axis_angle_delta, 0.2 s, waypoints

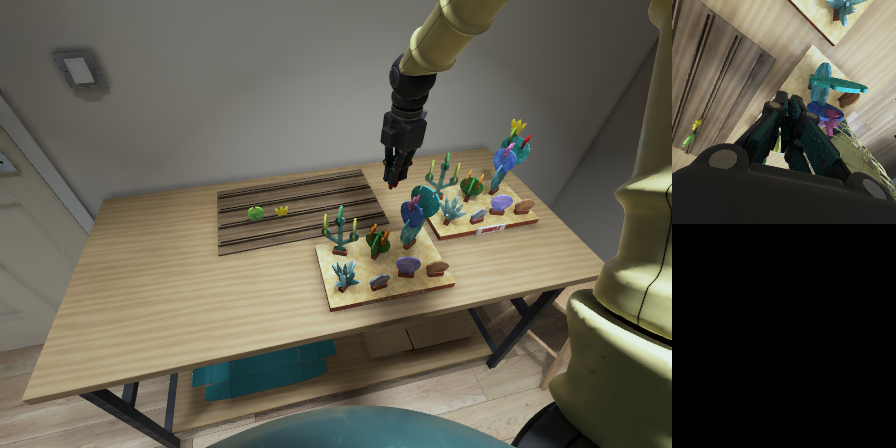R 679 -373 228, 1 1 -100, -97 -24 -1, 4. Base. Camera 127 -28 701, 66 -23 -71, -33 -94 0

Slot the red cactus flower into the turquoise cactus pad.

position: -2.4 -3.9 3.1; rotation: -0.09 0.08 0.99 4.6; gripper: 0.0
base: 0.0 0.0 0.0
